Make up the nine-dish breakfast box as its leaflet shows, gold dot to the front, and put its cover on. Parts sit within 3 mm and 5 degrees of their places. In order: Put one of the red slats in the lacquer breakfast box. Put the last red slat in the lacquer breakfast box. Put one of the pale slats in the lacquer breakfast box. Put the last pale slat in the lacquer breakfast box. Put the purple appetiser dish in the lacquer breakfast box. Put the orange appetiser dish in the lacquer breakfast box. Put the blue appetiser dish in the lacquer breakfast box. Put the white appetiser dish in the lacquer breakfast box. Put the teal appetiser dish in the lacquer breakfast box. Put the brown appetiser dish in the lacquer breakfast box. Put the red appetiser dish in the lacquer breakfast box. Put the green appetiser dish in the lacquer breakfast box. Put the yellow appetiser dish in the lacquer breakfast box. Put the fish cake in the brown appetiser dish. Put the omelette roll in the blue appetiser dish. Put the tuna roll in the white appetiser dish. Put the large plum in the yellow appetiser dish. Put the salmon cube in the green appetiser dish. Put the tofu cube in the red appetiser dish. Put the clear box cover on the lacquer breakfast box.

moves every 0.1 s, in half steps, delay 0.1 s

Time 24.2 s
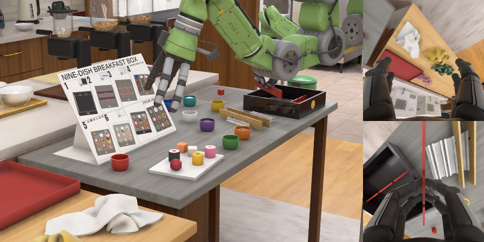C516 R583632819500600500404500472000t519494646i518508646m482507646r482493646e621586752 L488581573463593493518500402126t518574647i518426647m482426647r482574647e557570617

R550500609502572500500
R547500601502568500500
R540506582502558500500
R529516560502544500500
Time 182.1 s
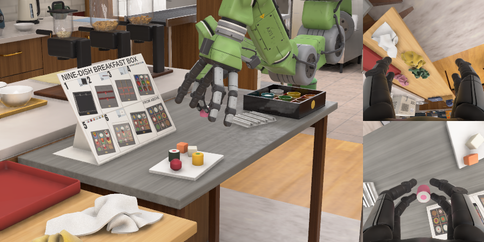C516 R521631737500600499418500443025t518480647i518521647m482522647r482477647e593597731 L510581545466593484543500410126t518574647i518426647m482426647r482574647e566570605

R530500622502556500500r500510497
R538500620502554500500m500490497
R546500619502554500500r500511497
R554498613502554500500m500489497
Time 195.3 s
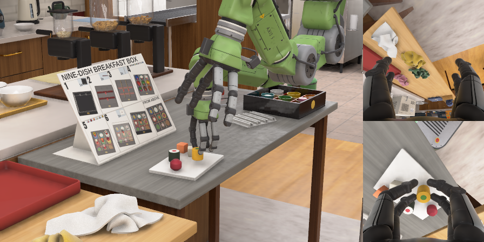C516 R515643674499600500532500405017t518482645i518515644m482522646r482477646e583594710 L510581545466593484543500410126t518574647i518426647m482426647r482574647e566570605

R512432543500500498500
R520448577500502498500
R527472606
R530490620500504498500
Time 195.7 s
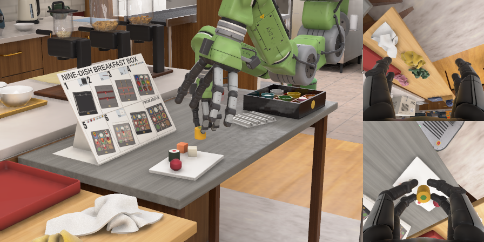C516 R519631688499600499531500405017t518482645i518515644m482522646r482477646e587593716 L510581545466593484543500410126t518574647i518426647m482426647r482574647e566570605

R534498624502504498500
R534500624502504498500
R532500624
R532500624502504500500
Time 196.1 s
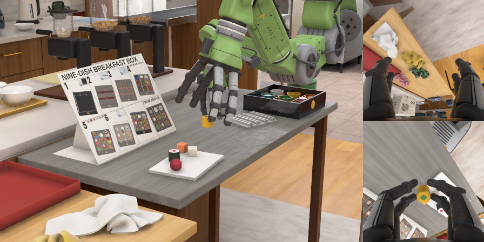C516 R525631714500600499529499404017t518482645i518515644m482522646r482477646e597594725 L510581545466593484543500410126t518574647i518426647m482426647r482574647e566570605

R532500624502504500500
R532502626502504498500
R532502626502504498500
R534500626
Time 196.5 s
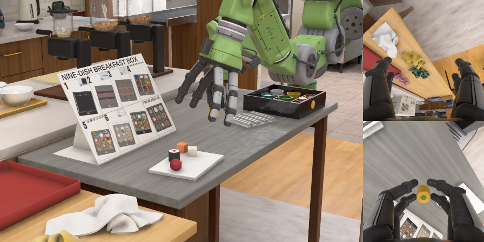C516 R531631736500600499526499404017t518482645i518515644m482522646r482477646e603593729 L510581545466593484543500410126t518574647i518426647m482426647r482574647e566570605

R534500626504504500500
R534500624
R534500624502504498500
R534500626502504498500
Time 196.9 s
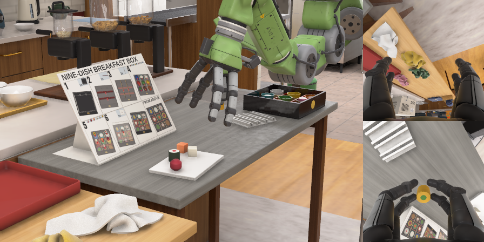C516 R537631762499600499524500403017t518482645i518515644m482522646r482477646e605592733 L510581545466593484543500410126t518574647i518426647m482426647r482574647e566570605

R534500626502504500500
R538500624
R546500621502504500500
R554500617
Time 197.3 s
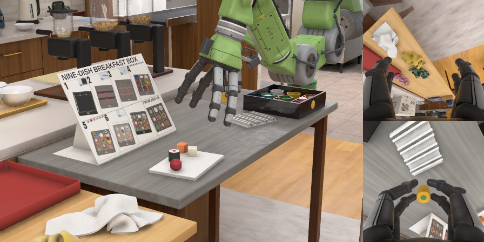C516 R545631791500600499521499402017t518482645i518515644m482522646r482477646e601590743 L510581545466593484543500410126t518574647i518426647m482426647r482574647e566570605

R564498611502504498500
R573498608502504498500
R579498602502504500500
R581500598502504500500
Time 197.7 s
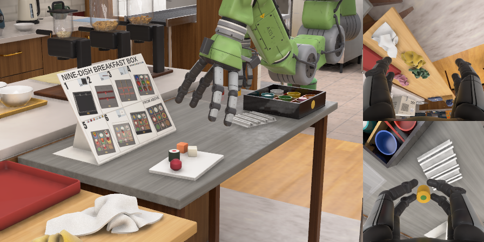C516 R560631814500600499519499402017t518482645i518515644m482522646r482477646e601588752 L510581545466593484543500410126t518574647i518426647m482426647r482574647e566570605

R581500598
R579500594502504498500
R570504580
R555510563502502500500
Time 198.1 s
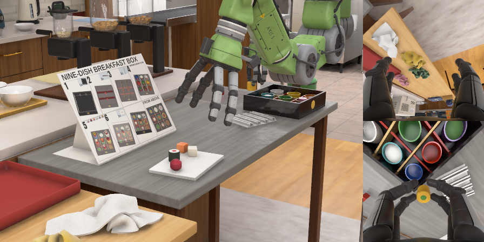C516 R574631831500600499516499401017t518482645i518515644m482522646r482477646e602585761 L510581545466593484543500410126t518574647i518426647m482426647r482574647e566570605

R534518538
R517522517
R506516502
hold
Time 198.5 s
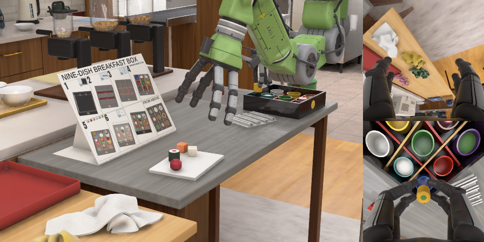C516 R580635838500600499516499401017t518482645i518515644m482522646r482477646e604585767 L510581545466593484543500410126t518574647i518426647m482426647r482574647e566570605

R502500498502500500500
hold
R502502500
R504512500
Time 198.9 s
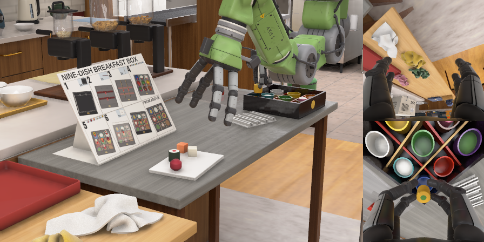C516 R580636838500600500516500401017t518482645i518515644m482522646r482477646e604586766 L510581545466593484543500410126t518574647i518426647m482426647r482574647e566570605

R506526498
R504538498
R502542500
R502534500
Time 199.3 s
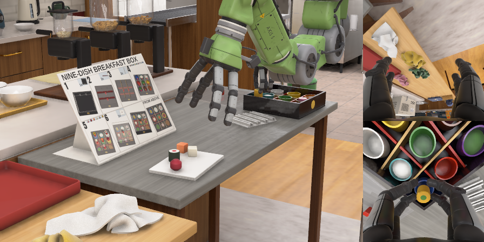C516 R580642838500600500516500401017t518482645i518515644m482522646r482477646e604587766 L510581545466593484543500410126t518574647i518426647m482426647r482574647e566570605

R502522498
R502510498
hold
hold
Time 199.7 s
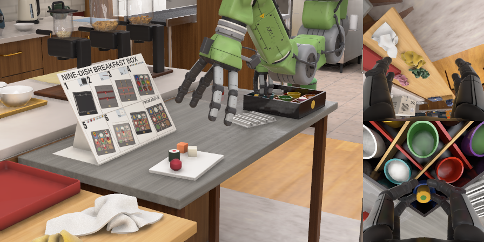C516 R580646838500600500516500401017t518482645i518515644m482522646r482477646e604589765 L510581545466593484543500410126t518574647i518426647m482426647r482574647e566570605

hold
hold
R502500498
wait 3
R504496498
R504496496
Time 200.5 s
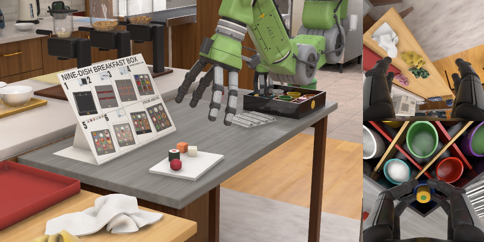C516 R580646838500600500516500401017t518482645i518515644m482522646r482477646e605589765 L510581545466593484543500410126t518574647i518426647m482426647r482574647e566570605

hold
R502500498
R502500500
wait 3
Rt500498500i500502500m500493498r500507498
Rt500492501i500509501m500501499r500500499
Rt500486502i500517502m500509500r500492500
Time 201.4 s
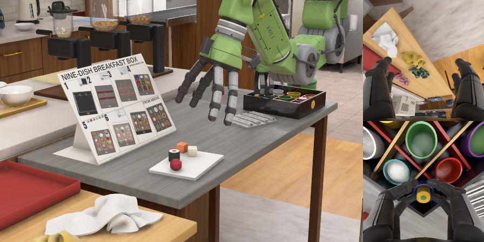C516 R580646838500600500516500401017t518482645i518515644m482522646r482477646e605589765 L510581545466593484543500410126t518574647i518426647m482426647r482574647e566570605

Rt500486501i500518502m500512500r500489500
Rt500490501m500511501r500489501
Rm500506500r500494500
hold
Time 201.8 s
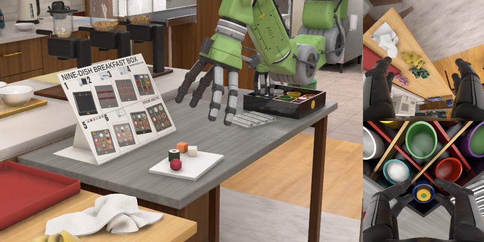C516 R580646838500600500516500401049t518467646i518532646m482532647r482468646e605589765 L510581545466593484543500410126t518574647i518426647m482426647r482574647e566570605

hold
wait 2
R502480500
R500460498
R493436490
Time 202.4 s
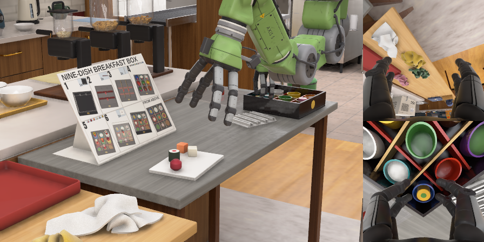C516 R580645838500600500516500401053t518466647i518534646m482534646r482466646e605589765 L510581545466593484543500410126t518574647i518426647m482426647r482574647e566570605

R481428473500498500500
R457446444500494500500
R434474414498492500500
R423492398498492500500
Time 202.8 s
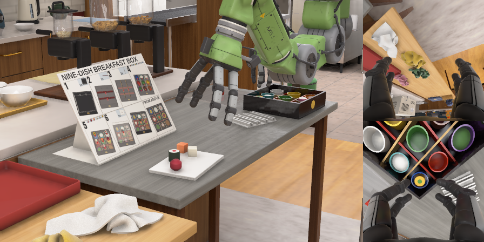C516 R574632829500600501518501402053t518465647i518534646m482534646r482466646e603587758 L510581545466593484543500410126t518574647i518426647m482426647r482574647e566570605

R421498394498490500500
R423500392498490500500
R428500390498490500500
R434502384498490500500
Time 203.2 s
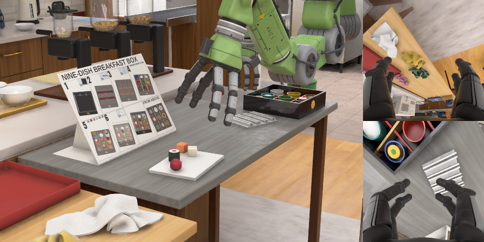C516 R559631810500600501524501403053t518465647i518534646m482534646r482466646e602589749 L510581545466593484543500410126t518574647i518426647m482426647r482574647e566570605

R440502383498490502500
R444502381498492502500
R446500379496492500500
R446500379496490500500
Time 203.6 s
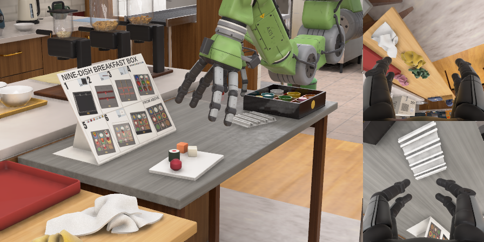C516 R544631782500600501531501405053t518465647i518534646m482534646r482466646e603591737 L510581545466593484543500410126t518574647i518426647m482426647r482574647e566570605

R444500379498490502500
R446502379498490502500
R446500379498490502500
R446500379498490502500e473494483
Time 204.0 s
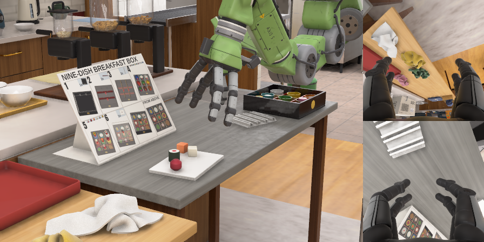C516 R532631757500600501538501407053t518465647i518534646m482534646r482466646e601592733 L510581545466593484543500410126t518574647i518426647m482426647r482574647e566570605

R446500379498490500500e465492480
R448500379496490502500e459494478
R448500379496492502500
R446498379498492502500
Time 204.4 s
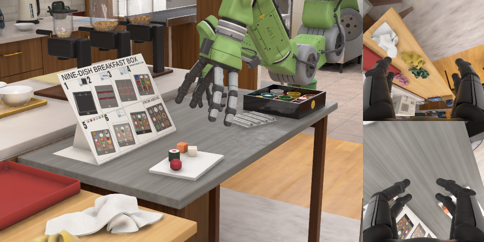C516 R522632735501600501544501410053t518465647i518534646m482534646r482466646e595591730 L510581545466593484543500410126t518574647i518426647m482426647r482574647e566570605

R446498379498490502500
R448498379498490502500
R448498379498490502500
R446498381498490502500
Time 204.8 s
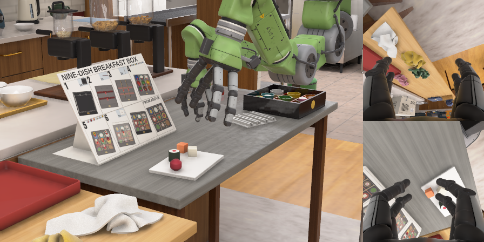C516 R508632706501600501550501413053t518465647i518534646m482534646r482466646e579588719 L510581545466593484543500410126t518574647i518426647m482426647r482574647e566570605

R450502385498492502500
R459518406498494502500
R471534432498494502500
R488540463
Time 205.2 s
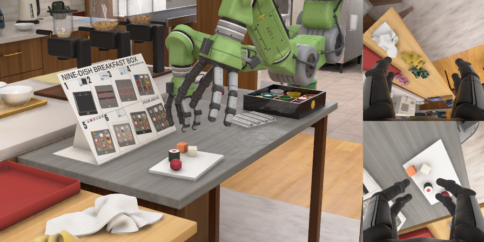C516 R498634684501600501555500416053t518465647i518534646m482534646r482466646e568583710 L510581545466593484543500410126t518574647i518426647m482426647r482574647e566570606

R499534488
R502520500
hold
R502500500498500502500
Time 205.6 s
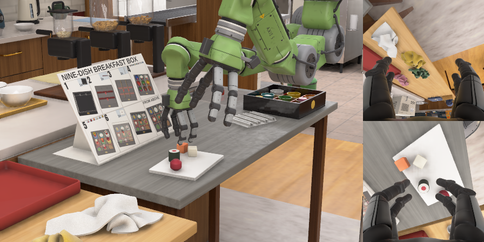C516 R497640681501600501556500417053t518465647i518534646m482534646r482466646e568584709 L510581545466593484543500410126t518574647i518426647m482426647r482574647e566570606

R502500500
hold
hold
hold
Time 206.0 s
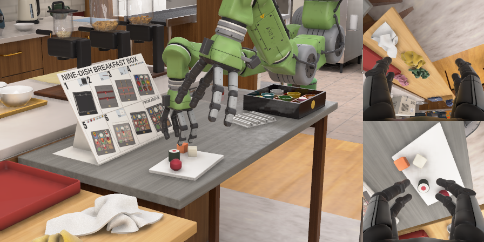C516 R497641681500600500556500417053t518465647i518534646m482534646r482466646e568585709 L510581545466593484543500410126t518574647i518426647m482426647r482574647e566570605

R504498502
R504498504
hold
hold
